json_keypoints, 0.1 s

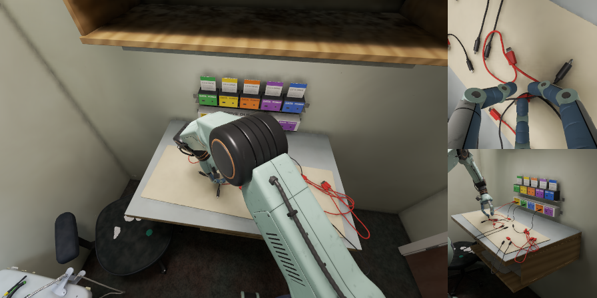R 454 273 890, 1 -51 -86, 0 86 -51, 19, tips 0 -18 146, 15 9 147, -15 9 147. Base. Head 8 50. Camera 46 221 1555, 64 9 -77, 14 -99 0
{"arm": {"points": [453.4, 333.5, 993.1, 454.2, 256.0, 899.5, 454.3, 289.5, 879.8], "thumb": [0.0, -17.6, 146.4], "index": [14.9, 8.8, 146.6], "middle": [-15.0, 8.8, 146.9]}, "base": [0.0, 0.0, 0.000], "head": [0.141, 0.871]}

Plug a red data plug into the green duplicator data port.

{"arm": {"points": [453.7, 331.8, 988.5, 454.8, 254.2, 894.9, 454.8, 288.1, 875.0], "thumb": [0.0, -17.3, 147.1], "index": [14.8, 8.7, 147.0], "middle": [-15.3, 9.0, 147.0]}, "base": [-0.1, -0.3, 0.000]}
